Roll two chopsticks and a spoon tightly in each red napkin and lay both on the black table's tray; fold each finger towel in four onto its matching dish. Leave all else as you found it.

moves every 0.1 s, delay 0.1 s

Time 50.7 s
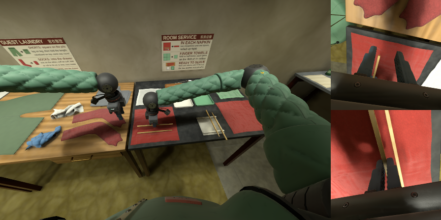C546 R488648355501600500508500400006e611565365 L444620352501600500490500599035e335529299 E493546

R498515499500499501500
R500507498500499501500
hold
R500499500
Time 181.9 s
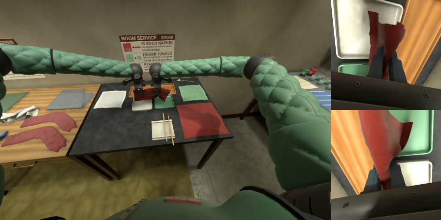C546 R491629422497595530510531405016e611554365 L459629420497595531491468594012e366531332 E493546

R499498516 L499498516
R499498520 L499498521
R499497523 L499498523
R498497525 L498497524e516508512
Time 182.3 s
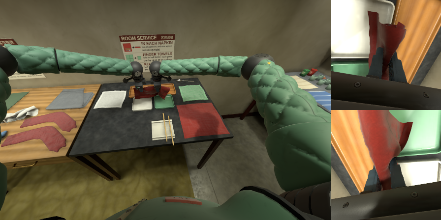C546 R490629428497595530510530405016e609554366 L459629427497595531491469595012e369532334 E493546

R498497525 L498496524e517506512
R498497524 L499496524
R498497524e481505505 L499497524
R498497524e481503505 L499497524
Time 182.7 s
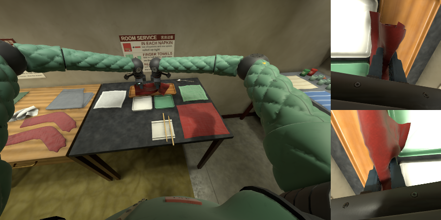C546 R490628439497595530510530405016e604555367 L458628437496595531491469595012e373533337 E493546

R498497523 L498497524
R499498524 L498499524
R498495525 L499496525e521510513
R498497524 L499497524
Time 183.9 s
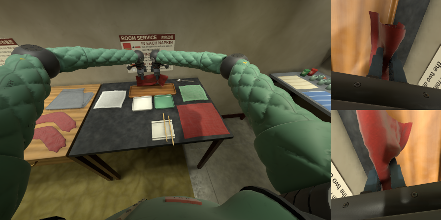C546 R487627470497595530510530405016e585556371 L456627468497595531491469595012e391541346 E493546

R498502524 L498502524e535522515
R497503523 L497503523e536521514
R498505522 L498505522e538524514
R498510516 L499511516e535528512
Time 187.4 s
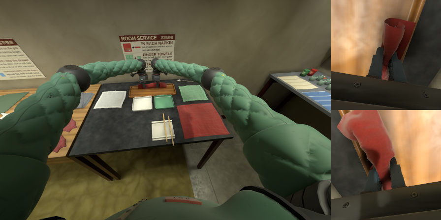C546 R488651470500600502510502401016e567572371 L456651468499600503490497599012e408561352 E493546

R501499492496500500500 L501499492496500500500
R501499492496500499500 L501499491496500500500
R501499492496500499500e477505499 L501498491496500499500
R500498491496500500500e479505499 L500499491496500499500e520511506
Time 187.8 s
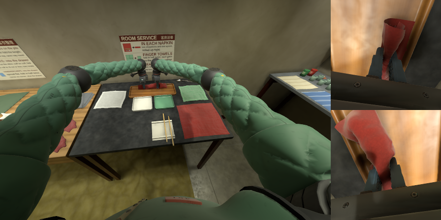C546 R488651468501600497511497401016e566572371 L456652465500600497490503600012e408562352 E493546

R501498491496500500500e478507500 L501499492496500500500
R501498492495500499500 L501497492495500500500
R501499492495500499500 L501499491495500500500
R501499492494500499500 L500500492494500499500
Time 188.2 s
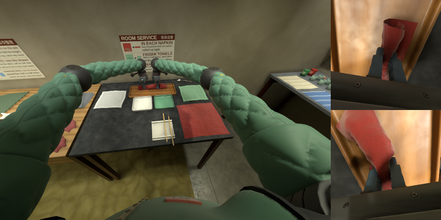C546 R488651465501599490511490401016e565571371 L457651463501600491490509599012e409561353 E493546

R501499493493500499500 L501499492492500499500
R501499493492500499500 L501499493492500499500
R502499493492501499500 L501499493492500499500
R502498492492501499500 L501499492492500499500
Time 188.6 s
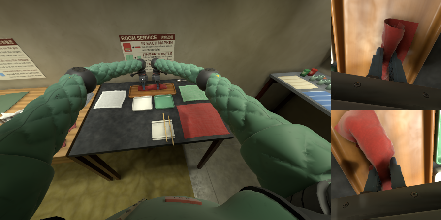C546 R488651463502598480511480403016e561573370 L457652460502598481491519598012e413563354 E493546

R501499492492500499500 L500499492492500500500
R501499493493500500500 L500499492493500500500
R501499493494500500500 L501499493494500500500
R502498493496500499500 L500498494495500499500
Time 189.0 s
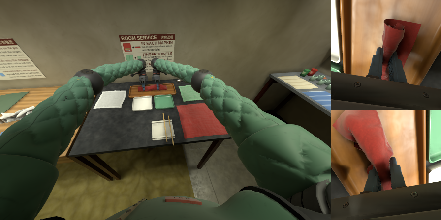C546 R488651461503595469510469406016e554574370 L457652458503595470491530595012e420567355 E493546

R501498494497500499500 L500498494
R501499495 L500498495499500500500
hold
hold
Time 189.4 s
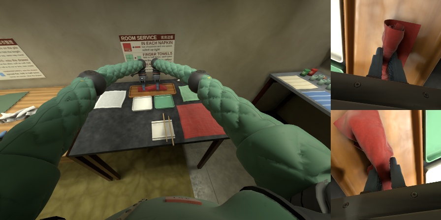C546 R489651460504594465510465407016e550575369 L457652457504594467491534594012e422568355 E493546

hold
hold
hold
hold
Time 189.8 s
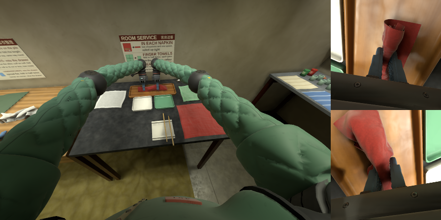C546 R488651460504594465510465407016e550575369 L457652457504594467491534594012e423568355 E493546

hold
hold
hold
hold
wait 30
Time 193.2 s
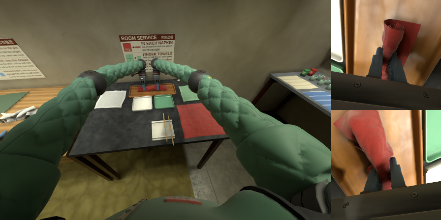C546 R488651460504594465510465407016e550575369 L457652457504594467491534594012e423568355 E493546

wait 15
R501499498501500500508 L500498498501499501508
R501498499503500501513 L500498499502499501513
R501498500503500501500 L500497500503499501500
R502497501503500501505 L500497501503499500505
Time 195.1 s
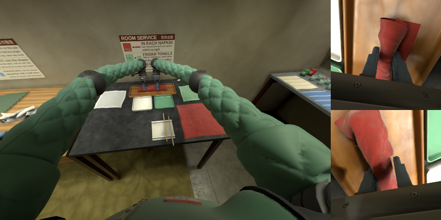C546 R489651460503595468511467406029e551575369 L457652458503595468490532594025e423568355 E493546

R500497500503500500500 L500497501503500500500
R501497501504500500505 L499498501503500501505
R500497501504500500500 L500497501504500501500
R500497500503500501505 L500497501504500500505
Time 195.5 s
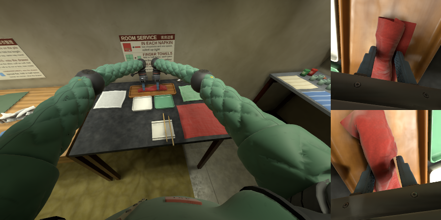C546 R488651462503596472511471405039e553574370 L457652459503596472489528595035e421567355 E493546

R500497500503500501500 L499497501503500500500
R500498501503500501505 L499498501503500500505
R501498502503500500500 L500498501503500501500
R501498501503500500505 L499497501503500501505
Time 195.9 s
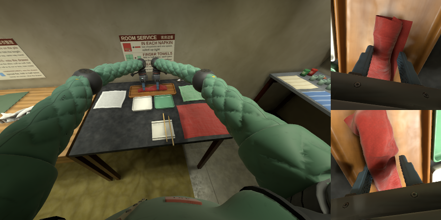C546 R488650463502597476511475404049e555574370 L457652461503597477489523597045e418566354 E493546

R500497501504500500500 L500497501503500500500
R501497501504500500505 L500497501504500500505
R500497501503500501500 L500498501504500500500
R500498501503501501500 L500498501503500501500
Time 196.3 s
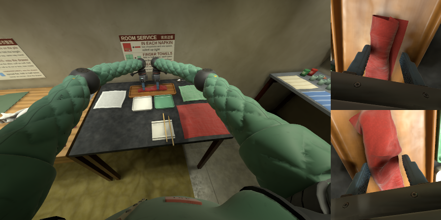C546 R488650464502598480511480403059e558573370 L457651462502598481489519598055e416565354 E493546

R500498500
hold
hold
hold
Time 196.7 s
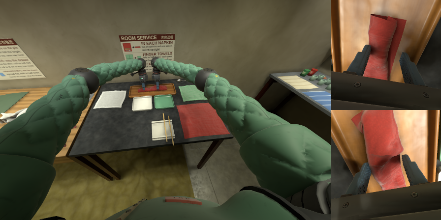C546 R488650465502598482510482402059e559573370 L457651463501599483489517598055e415564354 E493546

hold
hold
L500497498
R501498498
hold
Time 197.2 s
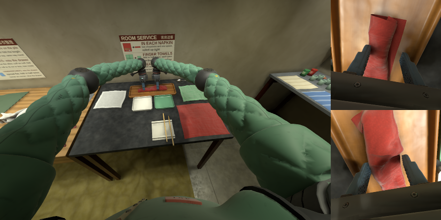C546 R488650465502598482510482402059e559573370 L457651463501599483489517598055e415564354 E493546

hold
R501494498501499500503e479500499 L500494497501500500503e518505503
R501489498502499500510 L500489497502500500511
R501482499503500500500 L500482498504500500500
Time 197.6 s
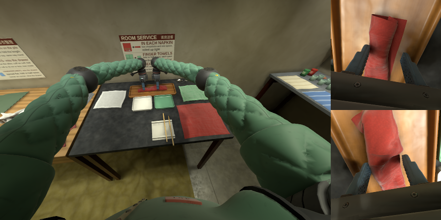C546 R488649465502599483511483402059e559572370 L456650462501599484489516598066e415563354 E493546

R500479498504500500512 L500478498504500500510
R502475498506500501500 L500474497505500500500
R505473498506500501507 L498470496505500500508
R510473498505500501500 L495471495504500500500e496491499
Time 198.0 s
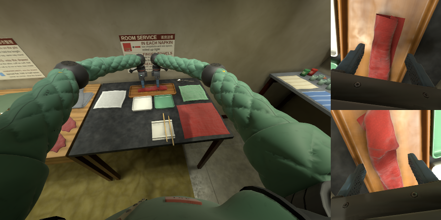C546 R489641465501599490511490401086e566567371 L456641462501600490489510599084e408557353 E493546

R513473498504500500508 L493473494503500500509e497490499
R517474497503500500500 L492474493503500501500
R518475496502500500508 L491475493503500501508
R519476496502500501500e512493499 L491476493503500500500
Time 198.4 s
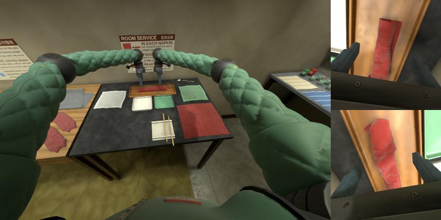C546 R494631464501600495511495401102e577561372 L453631460500600495489505599101e399549350 E493546

R519475497503500501505e511491500 L490476493503500500506
R517478497 L492478493
R515479497502500500503 L492480494502500500503
R511486497 L495485495502500500500
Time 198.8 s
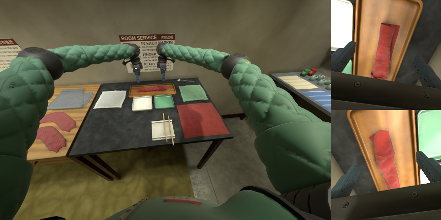C546 R501621464500600499511499401110e587556371 L450622458500600499489501599110e391543347 E493546

R508490498501500500500 L496489496
R504494499 L498494497
hold
hold
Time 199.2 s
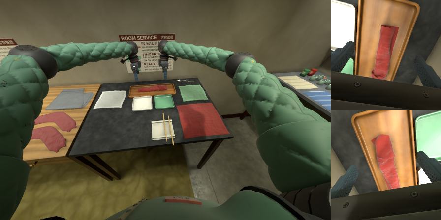C546 R504618464500600500511500401110e591554370 L448619457500600500489500599110e388540345 E493546

hold
B500498500
B500491500
B500481500
B500471500
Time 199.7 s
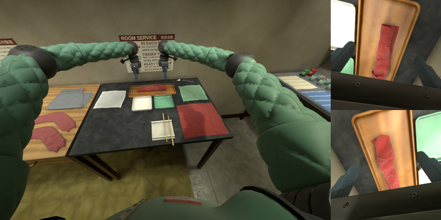C546 R505618464501600500511500401110e592554370 L448619457501600500489500599110e389540345 E493546

B500462500
B500454500
B500447500
B499443500
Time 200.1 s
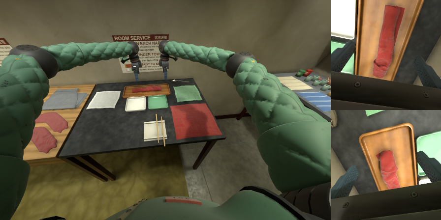C546 R505618464500600500511500401110e593554370 L449619457501600500489500599110e390540346 E493546

B499439500
B500437499
B500436499
B499437499
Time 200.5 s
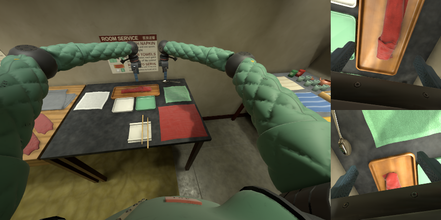C546 R504618464501600500511500401110e592554370 L448619457501600500489500599110e389541346 E493546

B499440499
B500446499
B500451499
B500460500
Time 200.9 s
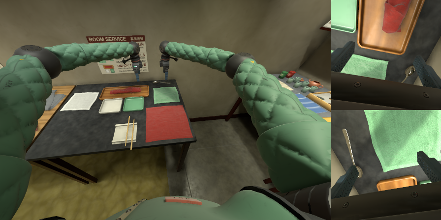C546 R507618465500600500511500401110e594555371 L451619458500600500489500599110e393541348 E493546

B500470500
B500480500
B500489500
hold
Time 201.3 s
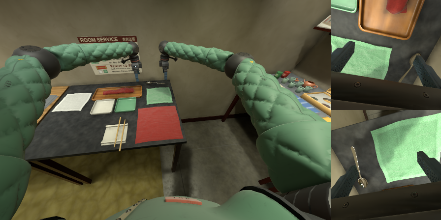C546 R505618465500600500511500401110e592555372 L449619459500600500489500599110e392542348 E493546

hold
R502499498
hold
hold
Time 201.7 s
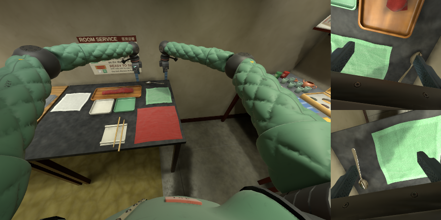C546 R506618465501600500511500401110e594555371 L450619458501600500489500599110e393541348 E493546

hold
hold
hold
R499500500 L499500493500498500500
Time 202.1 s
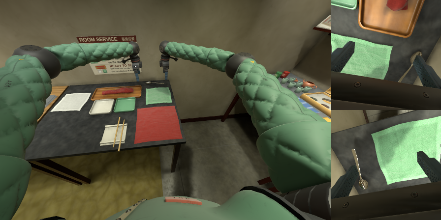C546 R506618465500600500511500401110e594555371 L450619458500600500489500599110e393541348 E493546

R498501501501500500493 L498500486500495500494
R496503503503501500500 L496500479500492500500
R494504504503501500486 L495501472500489500489
R492505506503501500500 L493502466500487500500e473499486
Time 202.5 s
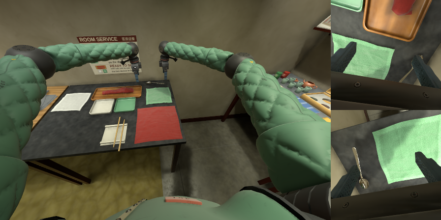C546 R505619466500600502511501401103e593555372 L449619454501600500483500598104e388540345 E493546

R490505507504501501494 L492503462500485500495e471498484
R490506507505501501500 L492502460500484500500e471498483
R491506507504502500493 L492502460500484500494e471501482
R490506508504502500500 L492502459499484500500e471501480
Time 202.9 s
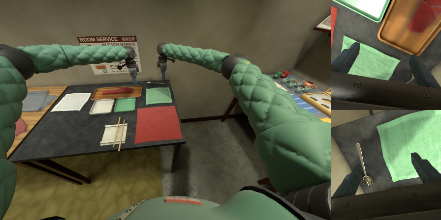C546 R501621469500600507509506401090e590556372 L446620439500600501463499593093e376537338 E493546

R489505508504501501493 L491503460499484500494e473499480
R490506508505501501500 L491503460499484500500
R491506508505501500494 L492502460500484500494
R491506507504502500500 L492502460500484500500
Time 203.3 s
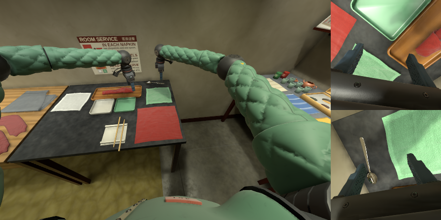C546 R497624473500599512507512401076e585558373 L442622423500600501442500582081e364534329 E493546

R490505507504502501493 L492502460499484500495e476503479
R490506507504501501500 L492503460499484500500e477500478
R490506508505501500494 L492503460499484500494e477500477
R490506507505501500500 L491503460500485500500
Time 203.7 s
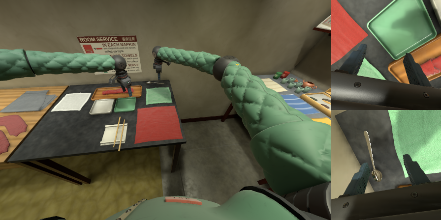C546 R492626476499598518505518402063e581559374 L438623407500600501425500566070e354533320 E493546

R490505507504502500493 L491502460500484500494
R491506507504502501500 L491503459499484500500
R490506507504501500494 L492503461499484500494e479505476
R491507508505501500500 L492503460500484500500e479503474
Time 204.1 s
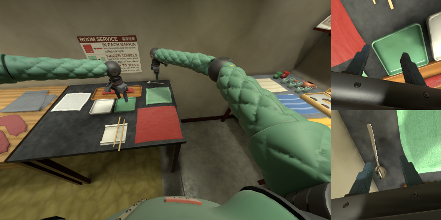C546 R488629480500597523503523403050e576560374 L434624391500600501412500548058e345533311 E493546

R490506508505501500493 L492502460500484500495e479504473
R491506507504502501500 L492503459499484500500e478507471
R490505507504501501493 L492503460499484500494e479508471
R493508507504501500500 L493506462500485500500e482509473
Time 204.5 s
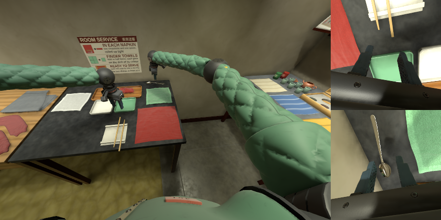C546 R483632484500596529501529404037e570562374 L430626375500600501403500526047e337534300 E493546

R493510507504501500493 L494510464500485500492e483510474
R493518509503501500500 L497519466499486500500e487514480
R492526512502501501495 L499528468499486500494e490517485
R493529511 L502532473500489500500
